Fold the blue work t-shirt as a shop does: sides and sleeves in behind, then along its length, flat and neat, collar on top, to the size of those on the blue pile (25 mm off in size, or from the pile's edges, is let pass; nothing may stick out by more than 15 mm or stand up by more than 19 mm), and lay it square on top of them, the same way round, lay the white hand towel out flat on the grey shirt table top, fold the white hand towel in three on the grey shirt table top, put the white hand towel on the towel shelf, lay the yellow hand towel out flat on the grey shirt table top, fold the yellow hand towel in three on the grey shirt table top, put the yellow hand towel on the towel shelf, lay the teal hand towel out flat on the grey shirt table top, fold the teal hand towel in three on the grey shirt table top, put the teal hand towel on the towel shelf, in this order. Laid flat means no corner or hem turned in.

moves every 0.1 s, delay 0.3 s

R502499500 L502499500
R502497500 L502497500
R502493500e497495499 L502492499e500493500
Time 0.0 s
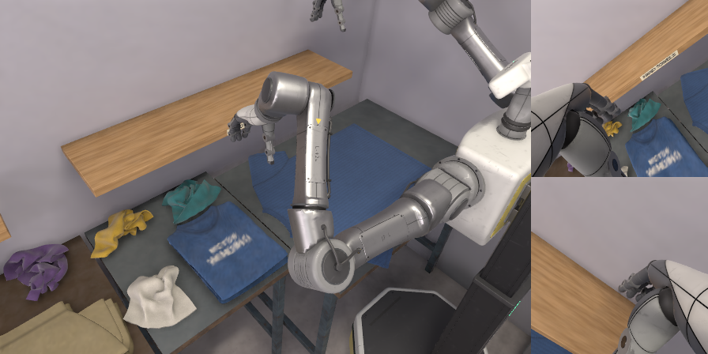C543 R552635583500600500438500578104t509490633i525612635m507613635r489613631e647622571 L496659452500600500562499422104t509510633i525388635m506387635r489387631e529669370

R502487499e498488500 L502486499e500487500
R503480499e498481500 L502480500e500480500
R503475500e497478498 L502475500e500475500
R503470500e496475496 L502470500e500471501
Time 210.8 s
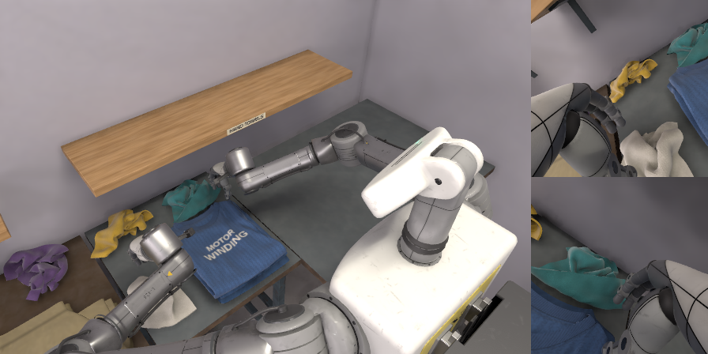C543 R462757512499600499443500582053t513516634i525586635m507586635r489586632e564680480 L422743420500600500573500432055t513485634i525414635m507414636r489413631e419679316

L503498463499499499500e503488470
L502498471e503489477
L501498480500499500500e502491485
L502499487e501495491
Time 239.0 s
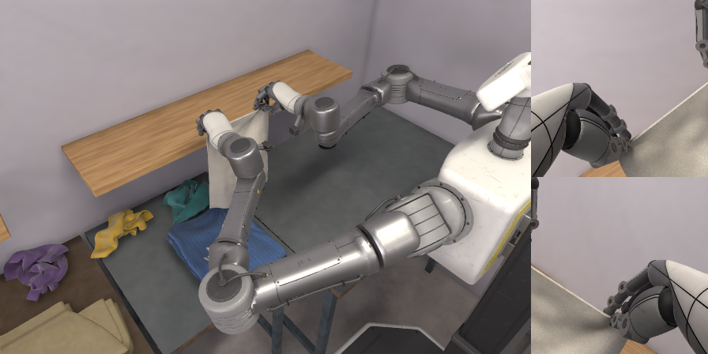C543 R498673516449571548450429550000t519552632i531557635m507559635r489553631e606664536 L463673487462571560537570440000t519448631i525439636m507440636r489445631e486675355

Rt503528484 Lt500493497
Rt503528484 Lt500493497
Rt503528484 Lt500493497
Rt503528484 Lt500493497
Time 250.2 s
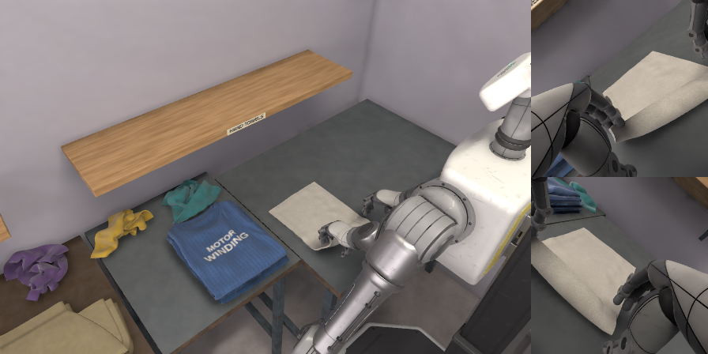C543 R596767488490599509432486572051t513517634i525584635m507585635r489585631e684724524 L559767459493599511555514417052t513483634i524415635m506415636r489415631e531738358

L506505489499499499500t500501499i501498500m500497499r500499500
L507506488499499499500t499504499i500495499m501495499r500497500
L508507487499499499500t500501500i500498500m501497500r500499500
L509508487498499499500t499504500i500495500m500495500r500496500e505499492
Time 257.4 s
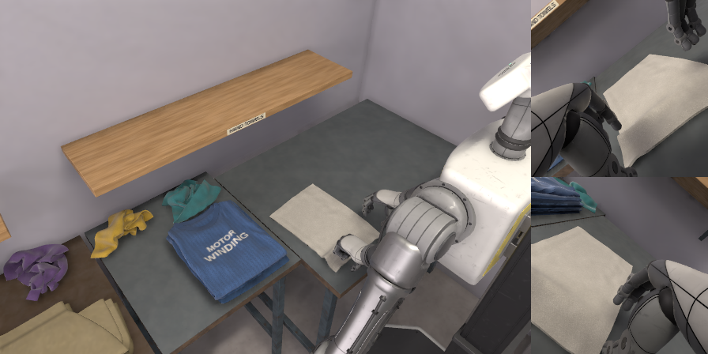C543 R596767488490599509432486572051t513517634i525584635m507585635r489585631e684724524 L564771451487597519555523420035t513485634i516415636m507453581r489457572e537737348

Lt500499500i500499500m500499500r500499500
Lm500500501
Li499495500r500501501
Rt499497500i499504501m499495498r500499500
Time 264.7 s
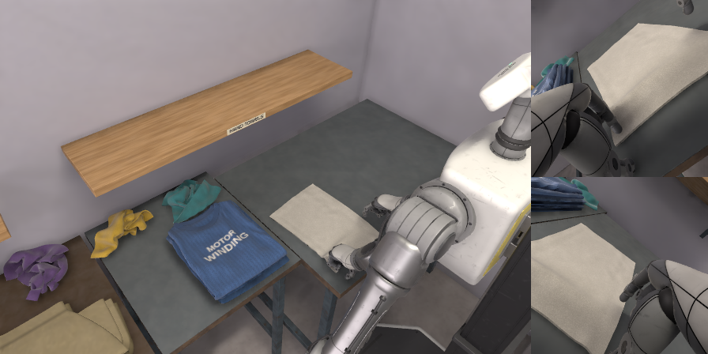C543 R597770485490599509433486573050t511505634i516595635m507547580r489544572e684727522 L564783446499600502558503419023t514476634i516420635m507453580r489456572e536737347

R501502497t500502500i500499500m500500501r500499500 L503494496t500502500i500502500m499500501r500501500
R501502497t500501500i500501500m500500501 L502489499501500501500
R502502497t500501500i500497500m500500501r500500501 L501485500502500502500t499505501i499497501r500500501e498499502
R502502497t501511499i501486498m500500497r500501498 L501485501503500502500i500498500
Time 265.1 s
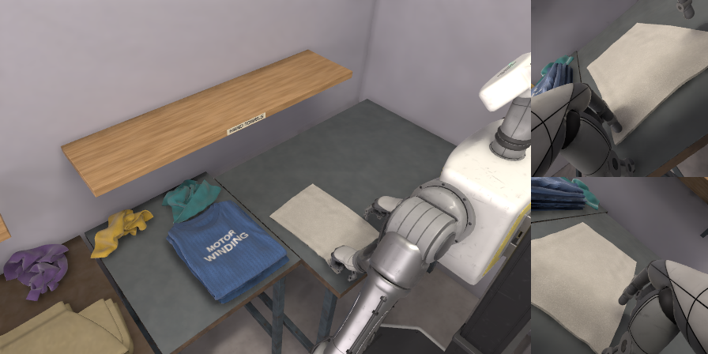C543 R597771484490599510433487573032t513517634i517583635m507547579r489544570e684728521 L565782444499600502558502419020t515474633i517422635m507453579r489456571e537737346

Rt500499500i500499500m499500500r500501500 L500487502504501503500t500502500
R501501498t500499501i499503501m500500501r500500501 L498490506504501503500t500502500i500499500
R501501498t499499501i499502501 L496492510504501503500t500501500
R501501498t500502500i500499500 L495495512503501502500t500501500i500498500
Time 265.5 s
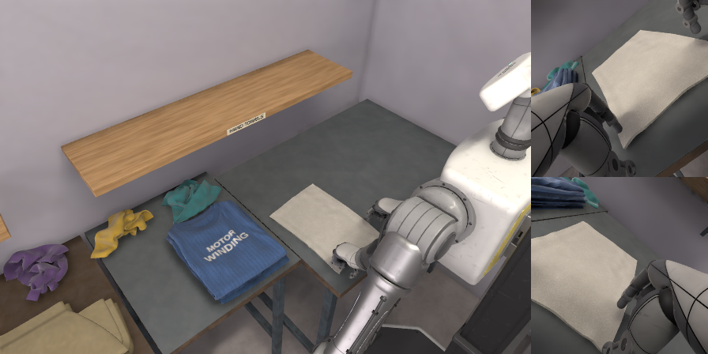C543 R597772483490599510433486573026t514521633i517577634m507547579r489544570e684728520 L565777445497600505558506419026t514479634i516419636m506453581r489457572e537736346

R502500499 L496497510503501502500t500501500i500499500
Ri500501500 L498498506
R501500499
hold
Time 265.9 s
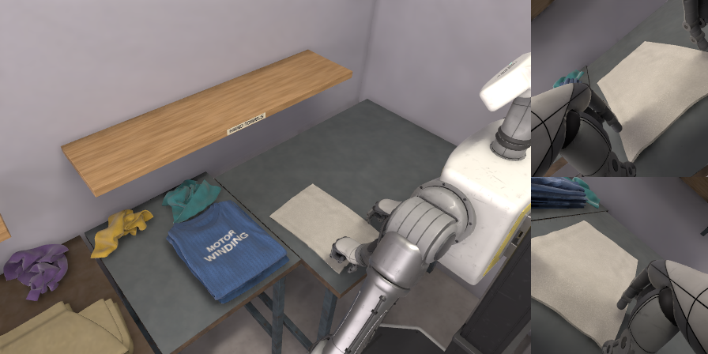C543 R598773483490599510433486573029t513519634i516581636m507547580r489544571e684728520 L564774449493599510556512418029t514480634i517418636m506453581r489457572e536737348

hold
hold
hold
hold
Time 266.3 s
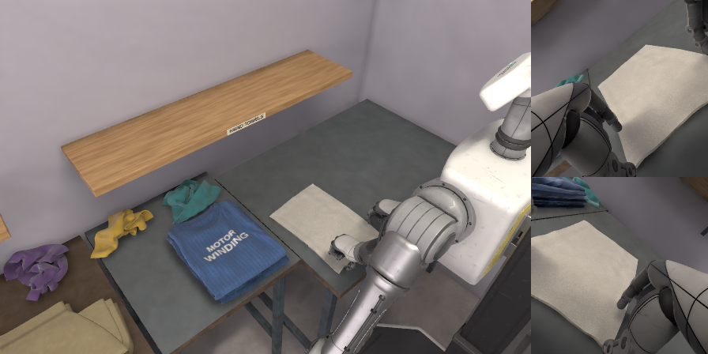C543 R598773483490599510433486573029t513519634i516582636m507547580r489544571e684728519 L563774450492599512556514418029t513481634i516417636m506453581r489457572e536737349

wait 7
R502501500 L500501500
R502504501 L500503500499500499500i500501500
R502508503499501499500 L500507500498499499500
R502510503498501499500t500501500i500499500 L500509501498499499500t500499500i500501500e499501504
R503512503498501499500 L500511501e498501504
R502512502498500499500 L499511500499500499500
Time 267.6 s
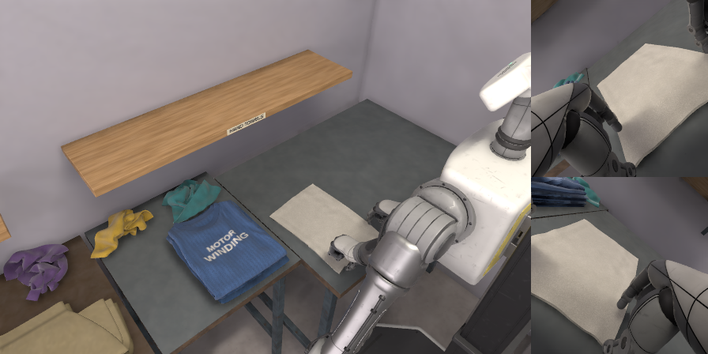C543 R598775483491599509434487574029t513519634i516582636m507547580r489544571e685728520 L563775450493599510556512418029t513481634i517418636m506453581r489457572e536737349

R501512501498500498500t500501500e500499502 L499512500498499498500t500499500i500501500
R501511501i500499500e499498502 L500511500
R501509501499501499500e499499501 L500509501499499499500
R501506500t500501500i500498500 L500506500499500499500t500499500i499502500
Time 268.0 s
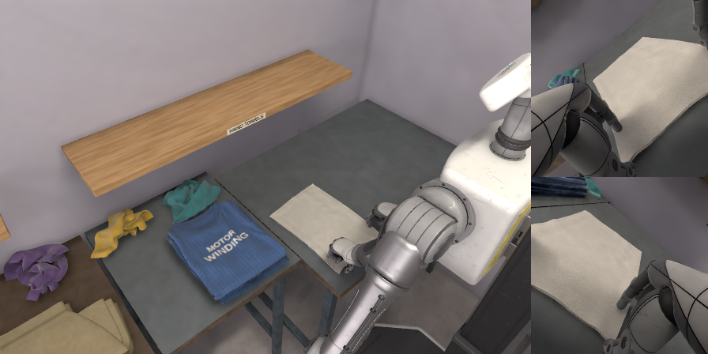C543 R599780484493600506434491574028t514520634i516581636m507547580r489544571e686728520 L563780451495600508557509419028t514480634i517418636m506453581r489457572e535737350

R500503500t500502500i500497500 L500503501t500498500i500503500m500500499
R499502500t500506499i500493499m500500498r500500498 L500502501500500501500t500493499i500508499m500500498r500500498
R498502501t501511498i501489498m500500496r500500497 L499502502t501488498i501512498m501500496r500500497
R498502502501500501500t501511498r500500497 L499502502501500501500t501488498r500500497
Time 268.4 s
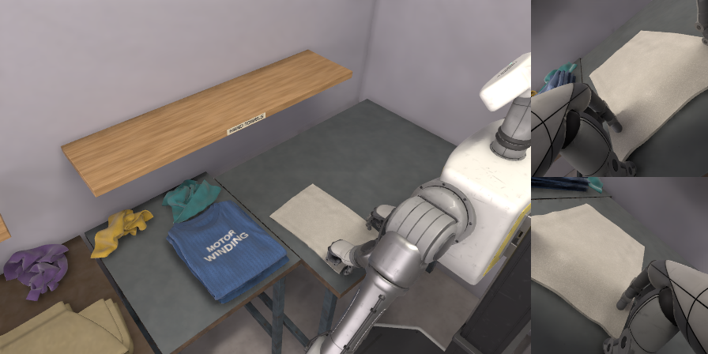C543 R599783485494600505434492575026t514521634i517579636m507547580r489544571e686727520 L563783451496600506558507419027t514480634i516420636m506453580r489457572e535738351

Rt501512498i501491498m500500497r500500497 L498501502502500501500t501487498i501509498m500500497r500500497
R499500501502500501500t500510499i501492498m500500497r500500497 L499500501t500489498i501509498m500500497r500500497
R499500501t500508499i501492498m500500497r500500497 L499500501t500491499i501508498m500500497r500500497
R499499501501500501500t499506499i500493499m500500497r500501497 L500500501501500501500t500494499i501507499m500500497r500500497
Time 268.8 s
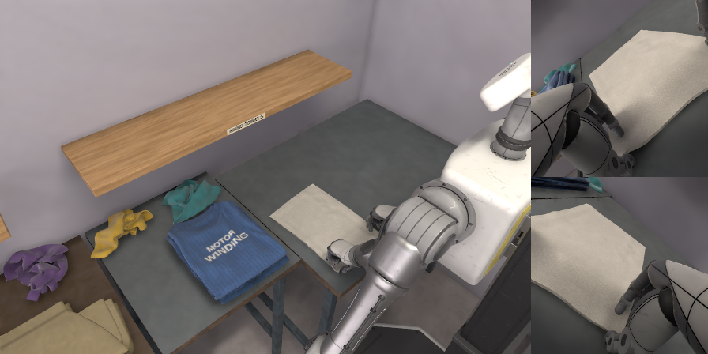C543 R598783485494600505434492575010t516532632i518569634m507547576r489544568e686727520 L562783452495600507558508419010t516468632i517431634m507454576r489456568e535738351

R499499501501500501500t499505499i500494499m500500497r500501497 L499499501502500501500t499495499i500506499m500500497r500499497
R499499501501500501500t499505499i500495499m500500497r500501497 L499499501502500501500t499495499i500506499m500500497r500499497
R499500501502500501500t500505499i501495499m500500497r500501497 Lt500494499i501506499m500499497r500499497
R499500501502500502500t500505499m500501498 L499500501501500501500t500493499i501506499r500499498
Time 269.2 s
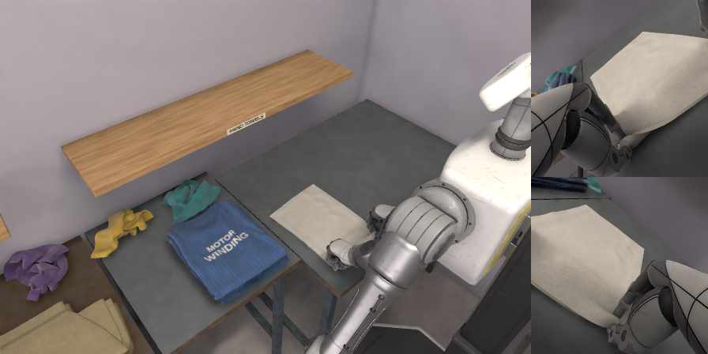C543 R598783486493599507434490575000t517539631i518561632m507547572r489545564e686728520 L561783453494599509558510419000t517461632i518438633m507454572r489456564e535738351

Rt500506499i501495499m500501498r500501499 L499501501502500502500t500492498i501507498m500499499
R499500501501500502500t500506499i501494499m500501499r500501499 L499501501502500502500t500492498m500498499r500498499
R499501501502500502500t500506498 L499501501502500502500t500491498i501508498
R499501501503500502500t500507498i501493498 L499501502503500502500t500491498
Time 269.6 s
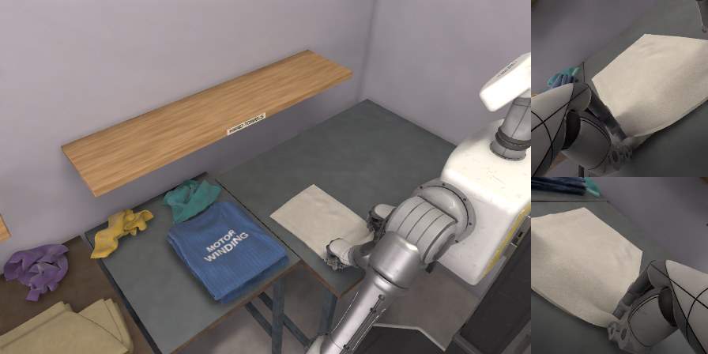C543 R597783487491599509434487574000t517540632i518560633m507548568r489546561e686728520 L561783454493599511558513419000t517460632i518439633m507453569r489455561e535738351

R499501501503500502500t500508498i500492498 L499501501503500502500t500491497
R499501501503500503500t500508498 L499502501503500502500t500490497i501509497
R499502501504500503500t500509497i501492497 L499502501504500503500t500489497
R499502501504500503500t500510497 L500502500505500503500t500490497
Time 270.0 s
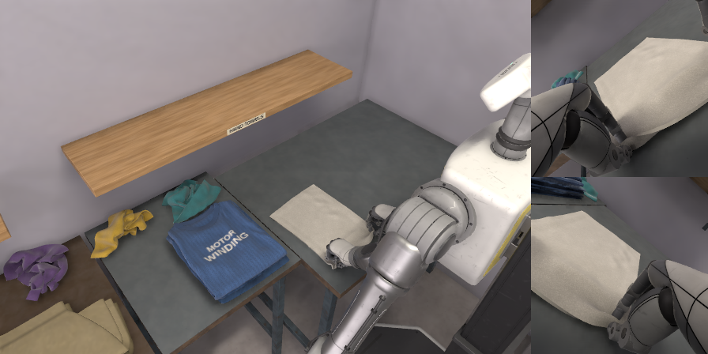C543 R597783487488598512435483574000t517540632i518559634m507548568r489546560e686728519 L560783454490599514557517420000t517460633i518440634m507451568r489453560e536738350

R499502501503500503500t500510497i501492497 L500502500504500503500t501489497i502510497
R499502502503500503500t500510497 L500502501503500502500t501489497
Rt500510497 Lt501489497
Rt500510497e497499502 L499502501501500501500t501489497i501511496
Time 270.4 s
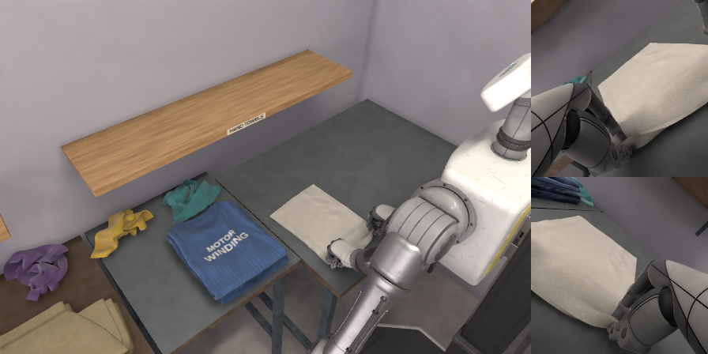C543 R596783488484597517436477573000t517540633i518559634m507548568r489546560e687729518 L560783455486597519556524421000t517460633i518440634m507451568r489453560e537738349

R500499501t500510497 L499500502t501488497
R499496502t500510497 L498496502t501488496e496499504
R497491503t500510497 L497491503t501488496i502512496
R496487503t501510497 L497488503t501488496
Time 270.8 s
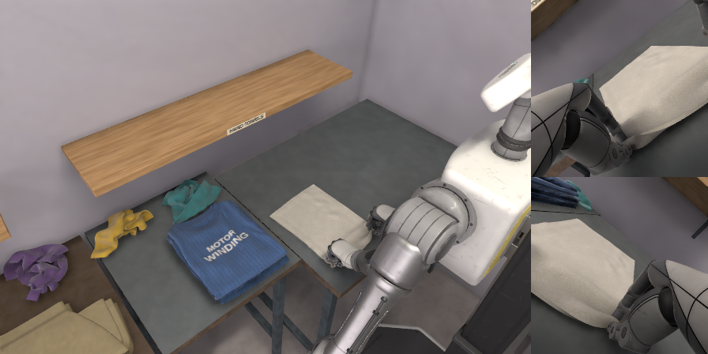C543 R596783488482597518436475573000t517540633i518559634m507548568r489546560e686729519 L560782455485597521556525421000t517459634i518440635m507451568r489453560e537738349

R498490501t501510497 Lt501488496
Rt501510497i502491497 L501496500t501487496
Rt501510497 Lt501487496
Rt501510497 Lt501487496i501511496
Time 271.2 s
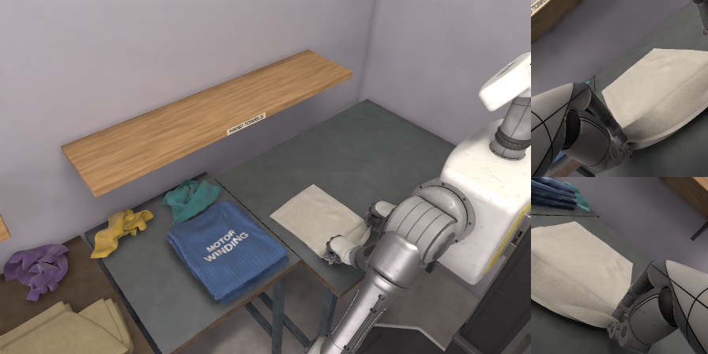C543 R594779490482597519436474573000t517541633i518559634m507548568r489546560e686728520 L559779457485597521556526421000t517459634i519442634m507451568r489453560e535737350

R500499499t500510497i501490496 Lt501487496
Rt501510497 Lt501487496
Rt500510496 Lt501486495
Rt501510496 Lt501486495i502512496
R500499500t501510496 L500498500t501486495
R499497501499500499500t501511497 L499495501499500499500t501486495
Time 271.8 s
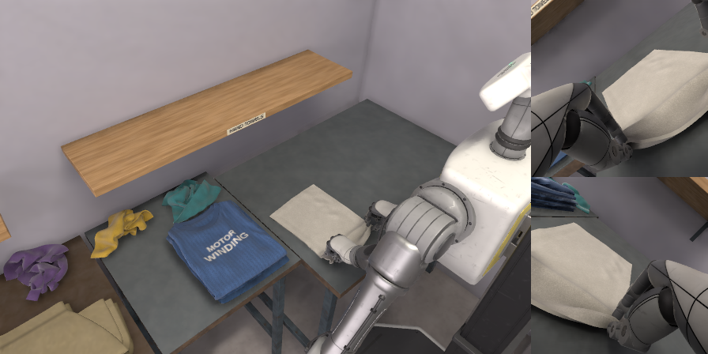C543 R594779489482597519436474573000t517541633i518559634m507548568r489546560e685728520 L559779457485597521556526421000t517459634i518442635m507451568r489453560e536738350

R498494502498500499500t501511497 L498491503498500498500t501485495
R497491504498500498500t501511497 L497489504498500498500t501485495i502512495
R496489506498500498500t501510496 L497487505497500498500t501485495
R495488507497500497500t501510496i502489496e493493510 L496486506496500498500t501485495
R494487507497500497500t501511496e492492511 L495485508496500498500t501485495
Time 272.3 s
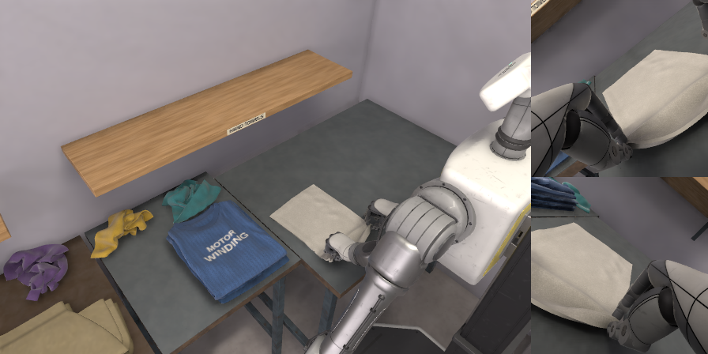C543 R594777490484597516436477573000t517541633i518560634m507548568r489546560e685727521 L558776458487597519556523421000t517459634i518443635m507451568r489453560e535738351

R493487509496500497500t501511497e492491511 L493485510496500497500t501485495
R492487510496500496500t501511497e492491511 L491485511496500497500t501485495
R491488511496500496500t501511496e491490512 L489485512495500497500t501485495
R490489513496500496500t501511496e490489512 L488486513495500497500t501485495
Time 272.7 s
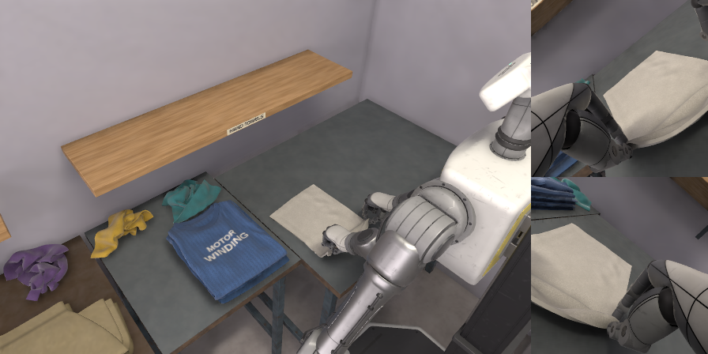C543 R591772494488599512435483574000t517541633i518559634m507548568r489546560e682724525 L556771461491599513557516420000t517459634i518443635m507451568r489453560e532738357

R489490514496500496500t501511496e491488513 L487488514495500497500t501485495
R489491515495500496500t501511496e490488513 L487492515495500496500t501485495
R488494515495500496500t501511496e490488512 L487495516495500496500t501485495e486495524
R487497516495500496500t501511496e489488511 L486497517495500496500t501485495
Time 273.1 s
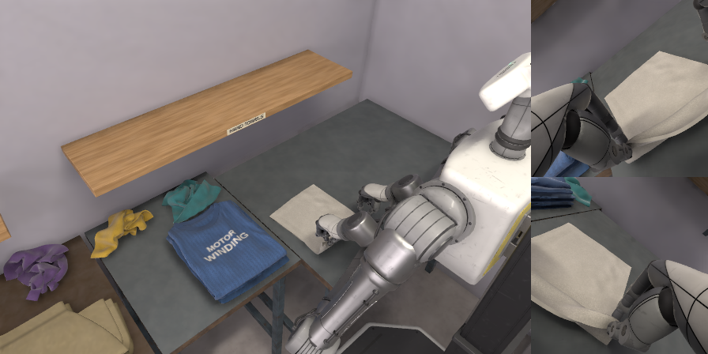C543 R587768499494600506434492575000t517541633i518559634m507548568r489546560e679720530 L551765466495600507558508419000t517459634i518443635m507451568r489453560e528738366

R486500516496500496500t501511496e489488510 L486500518495500496500t501485495
R488504516496500495500t501511496 L487504517495500496500t501485495
R488506515495500496500t501511496 L487506516495500497500t501485495
R489508514495500496500t501511496 L487508515495500497500t501485495
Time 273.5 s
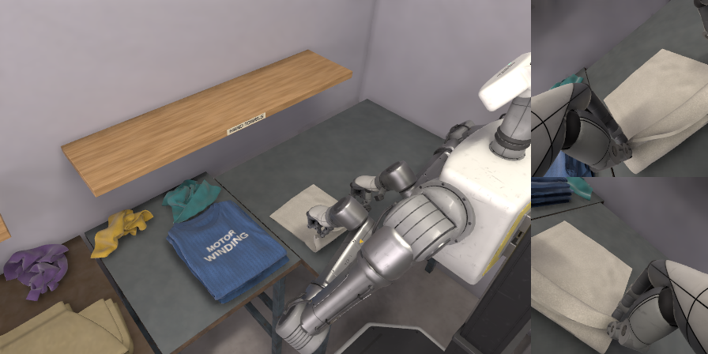C543 R582767505500600499434501575000t517541633i518559634m507548568r489546560e674715534 L546765473501600499558498418000t517459634i518443635m507451568r489453560e523736375

R489508512496500496500t501511496 L488509515495500497500t501485495
R489509511496500496500t501512496 L489511514496500496500t501485495
R490510510496500497500t501512496 L490513512496500497500t501485495
R492511509496500497500t501512496 L491513510496500497500t501485495
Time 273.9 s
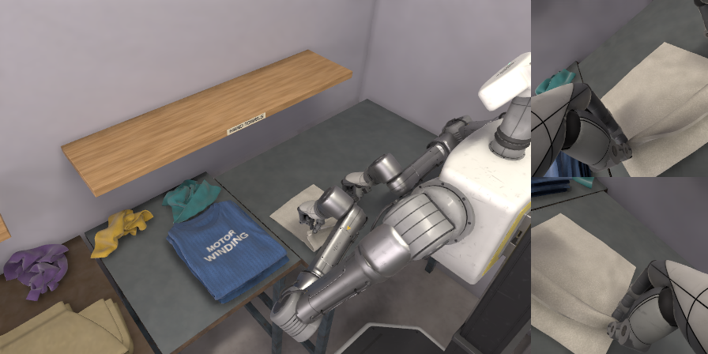C543 R577771511507599492434511575000t517540633i518559634m507548568r489546560e671712537 L540768479506599491557489419000t517459634i518443635m507451568r489453560e520734382

R494512508496500497500t501512496 L492513509496500497500t501485495
R495512507497500497500t501512496e493497502 L494513508497500497500t501485495
R497510506497500498500t501512496e493497502 L495512506497500498500t501485495
R498508504498500498500t501512496 L496510504498500499500t501485495
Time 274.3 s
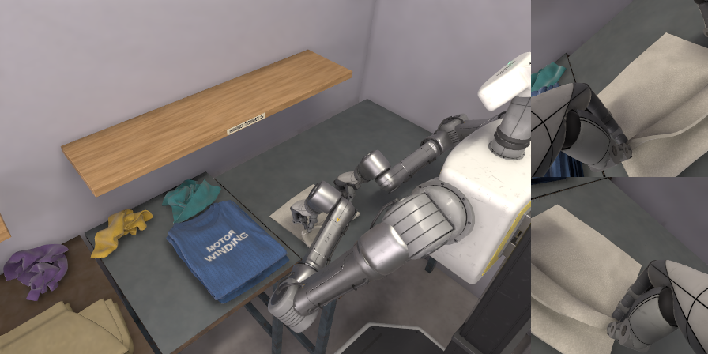C543 R574776515512598486435519574000t517540633i518559634m507548568r489546560e667712537 L537774484511598485557481420000t517459635i518443635m507451568r489453560e519734387

R498507503498500498500t501512496 L496509503498500499500t501485495
R499506502t501512496 L498507502t501485495
Rt501512496 Lt501485495
Rt501512496 Lt501485494
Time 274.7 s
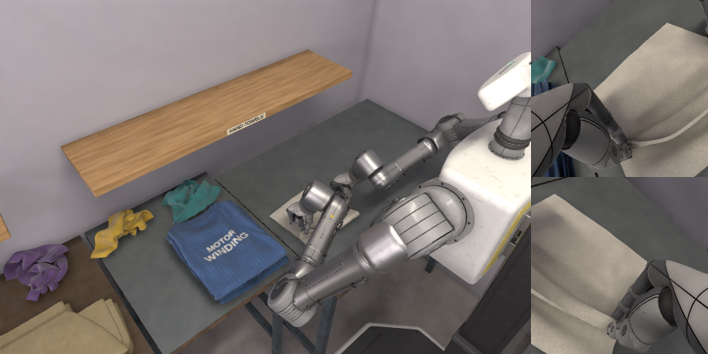C543 R573780517515597482436524573000t517540634i518559634m507548568r489546560e665711538 L535779486514597481556476421000t517459635i518443635m507451568r489453560e519734389

Rt501512496 Lt501485494
Rt501512496 Lt501485495
R500499499t501512496 L500499499t501484495
R500497499t501512496 L500496498t501484495
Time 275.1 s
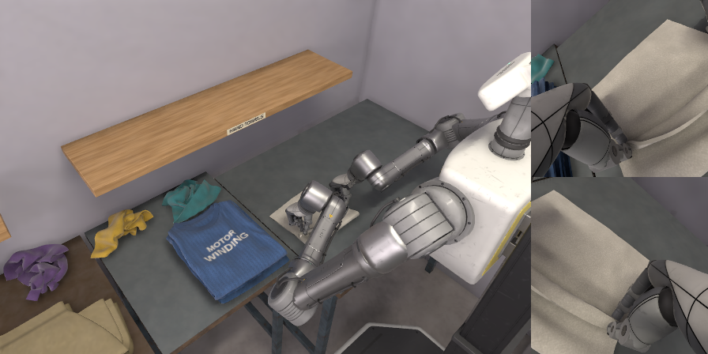C543 R573781517516597482436524573000t517540633i518559634m507548568r489546560e665711538 L535780486514597480556476421000t517459634i518443635m507451568r489453560e519734390

R501494499t501512496 L501492497t501485495
R502491498t501512496 L503488497t501485495e495496502
R503490497t501512496 L504487496t501485495
R503492497t501512496 L505489494t501485495
R503495497t501512496 L507493492t501485495
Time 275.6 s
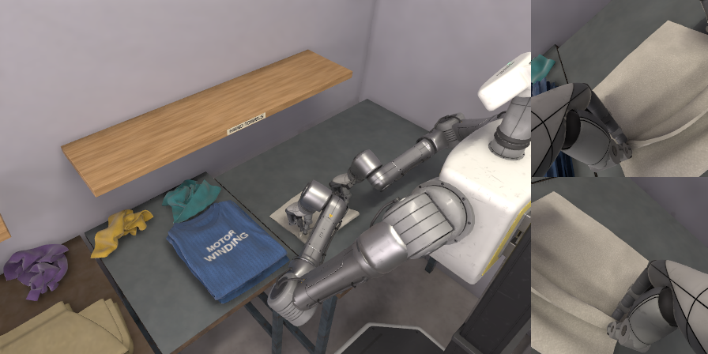C543 R573779517516597482436524573000t517540634i518559634m507548568r489546560e665711538 L535778486514597480556476421000t517459634i518443635m507451568r489453560e518733390

R503499496t501512496 L508499491t501485495
R504503496t501512496 L508504491t501485495
R503505497t501512496 L507508492t501485495
R502506498t501512496 L505510494t501485495
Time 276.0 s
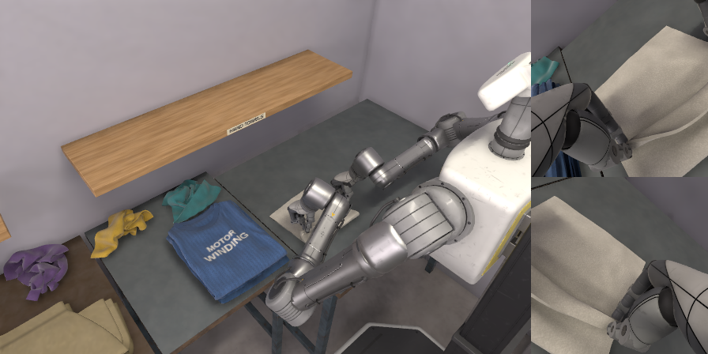C543 R574777516516597482436524573000t517540634i518559634m507548568r489546560e666710538 L537774484514597481556476421000t517459634i518443635m507451568r489453560e518733388

R500507499t501512496 L502511497500500499500t501485495
R500507499t501512496 L500511500t501485495
R500506500t501512496 L499508501t501485495
R501504501t501512496 L499505501t501485495
